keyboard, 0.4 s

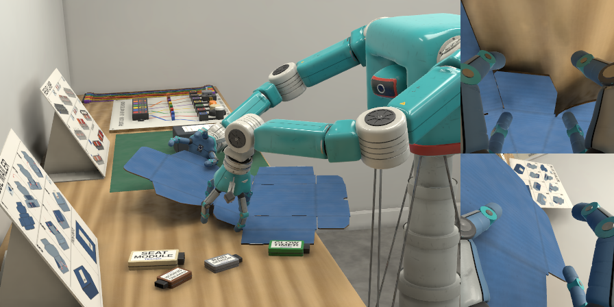R -127 479 1815, -34 -5 -94, -84 -44 33, 96, tips 0 -55 123, 54 0 123, 0 54 123, -55 0 123. L -37 540 1510, -26 92 30, -77 -1 -64, 93, tips 0 53 123, 51 0 123, 0 -53 123, -54 0 123. Base. Camera 1372, -1 26 97, 100 4 0

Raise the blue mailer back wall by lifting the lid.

R> a22 r1 s3 k1 e3 l2 L> d11 w5 q3 x1 index 2 0 0
